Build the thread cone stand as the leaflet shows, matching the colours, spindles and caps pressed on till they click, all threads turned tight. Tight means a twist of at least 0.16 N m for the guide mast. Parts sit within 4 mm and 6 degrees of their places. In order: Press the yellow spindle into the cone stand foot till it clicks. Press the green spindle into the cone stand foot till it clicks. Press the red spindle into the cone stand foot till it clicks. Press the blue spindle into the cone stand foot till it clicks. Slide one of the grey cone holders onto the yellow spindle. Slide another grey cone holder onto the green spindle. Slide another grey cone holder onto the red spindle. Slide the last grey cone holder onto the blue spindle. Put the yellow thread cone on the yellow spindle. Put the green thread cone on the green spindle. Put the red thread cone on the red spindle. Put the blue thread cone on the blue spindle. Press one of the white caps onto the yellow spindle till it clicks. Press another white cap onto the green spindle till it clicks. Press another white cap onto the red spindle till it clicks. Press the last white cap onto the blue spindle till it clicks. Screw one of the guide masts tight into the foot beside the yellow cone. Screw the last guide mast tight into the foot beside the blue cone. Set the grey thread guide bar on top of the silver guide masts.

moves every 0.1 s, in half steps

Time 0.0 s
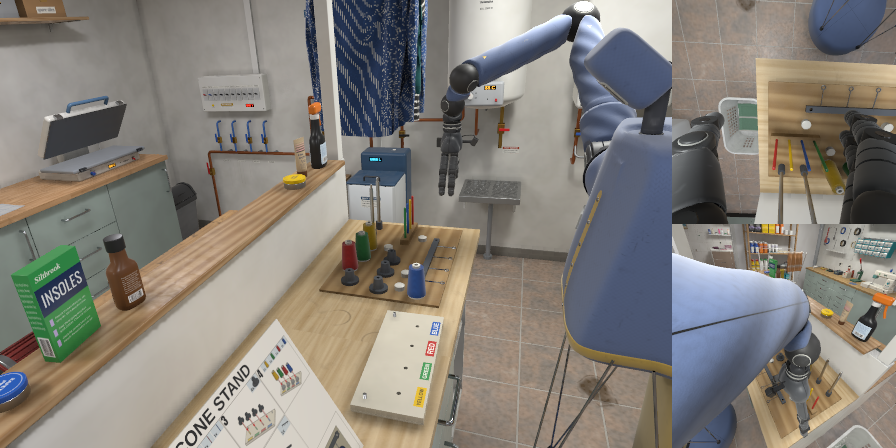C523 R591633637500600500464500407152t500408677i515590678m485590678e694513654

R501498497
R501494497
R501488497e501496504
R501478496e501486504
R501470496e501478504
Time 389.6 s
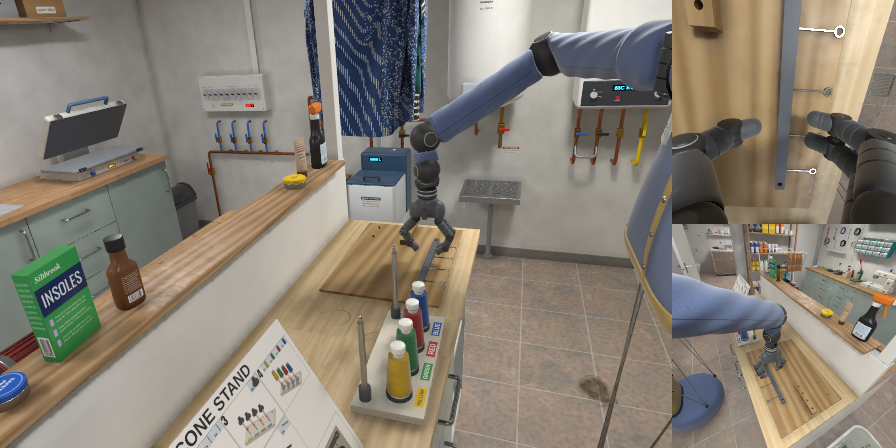C523 R561671585500600500594500465054t500461665i515537666m485537666e653531603

hold
hold
R502514497500502500500t500506494i500495494m500495494
R504530498i500495494
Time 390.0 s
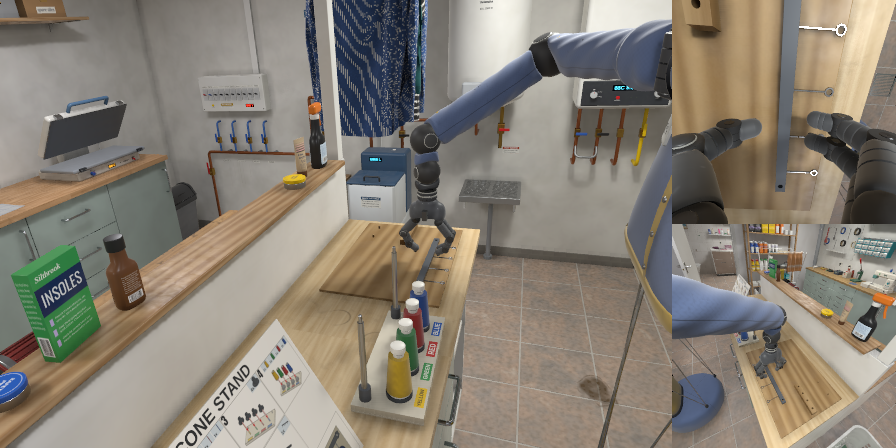C523 R562673585500600500593500464050t500463662i515535663m485536663e653531603

R506538499t500504495i500496495m500495495
R504538498i500497499m500496499e484514498
R502532497i500495500m500495500e484512498
R501522496t500501500i500495500m500495500e488508499
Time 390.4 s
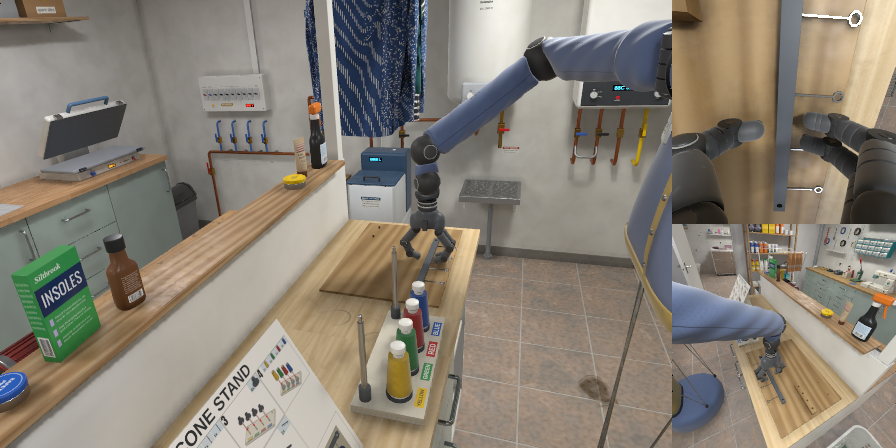C523 R562681585501600500593500464042t500465658i515530660m485530660e649534603

R502512497t500502500i500495500m500495500
Rt500503500i500495500m500495500
Rt500506500i500495500m500495500
Ri500495500m500495500
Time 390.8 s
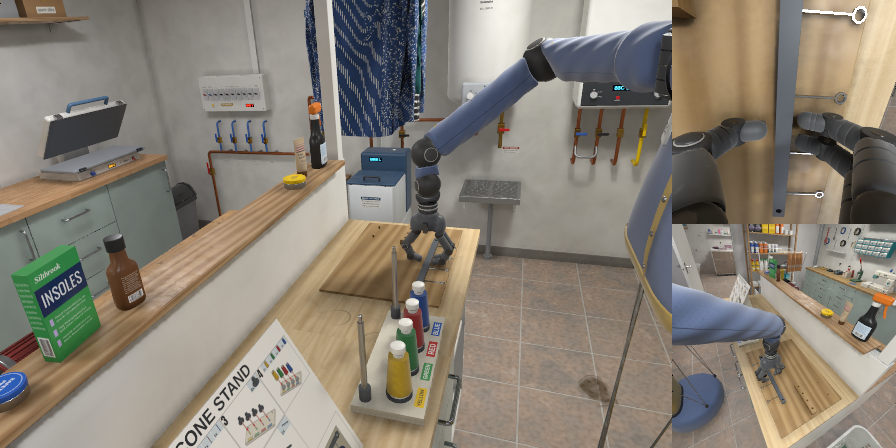C523 R562682585500600500593500464032t500470658i515524660m485524660e649534603

Rt500505500i500495500m500495500
Rt500504500i500495500m500495500
Rt500504500i500495500m500495500
Rt500504500i500495500m500495500
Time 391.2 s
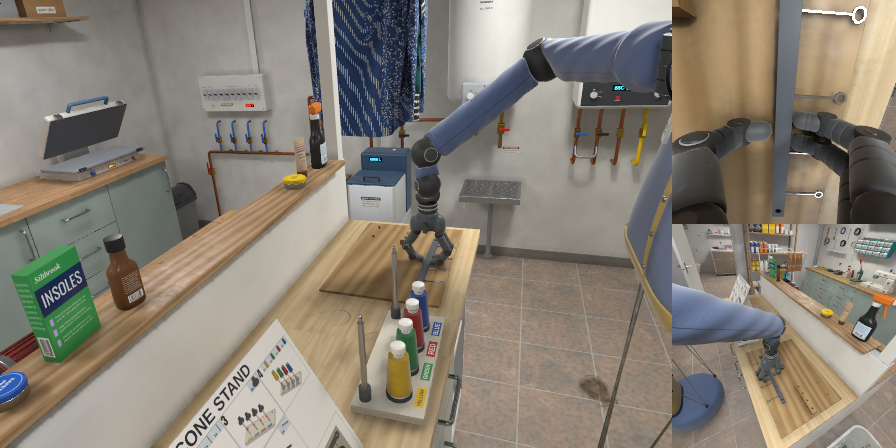C523 R562682585500600500593500464021t500475659i515519660m485518660e649534603

Rt500504500i500495500m500495500
Rt500505500i500495500m500495500
Rt500500499i500499500m500499500
Rt500501499i500499499m500499499
Rt500503498i500497498m500498498
Rt500505498m500497498
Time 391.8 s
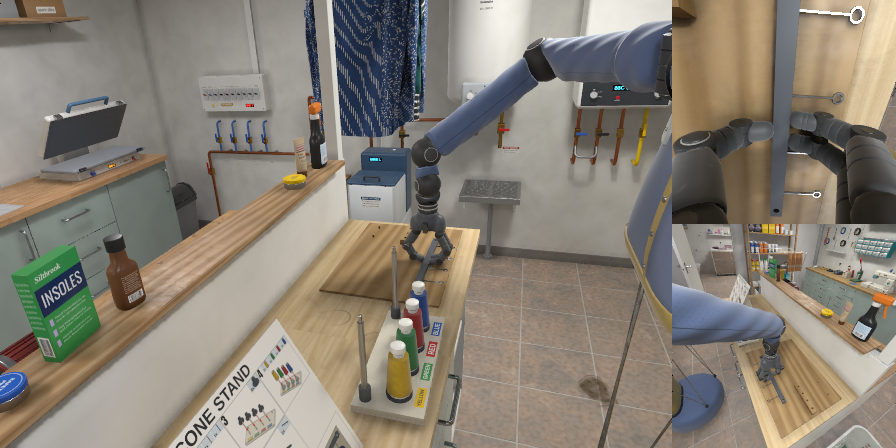C523 R562682585500600500593500464017t500477659i515516660m485516660e649534603

Ri500497498
R501492498t500506498i500495498m500495498
R501480498
R500464497
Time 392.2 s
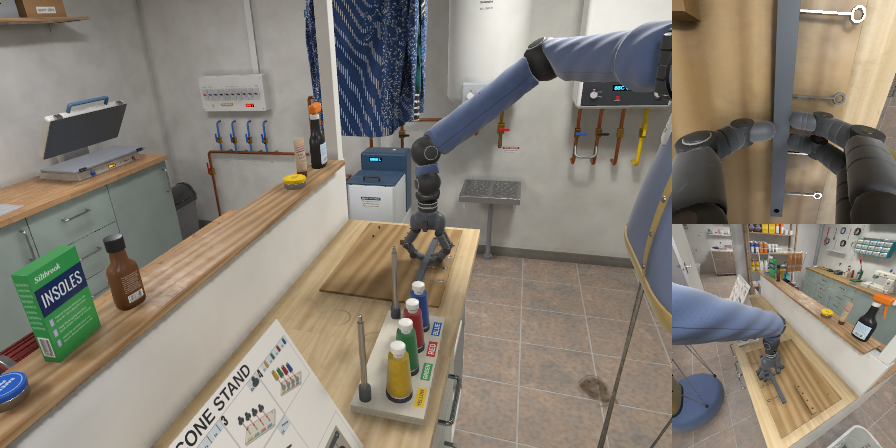C523 R562681586500600500593500464015t500478659i515515660m485515660e650534603

R501436496
R501408496
R501382498e535464504
R500370497
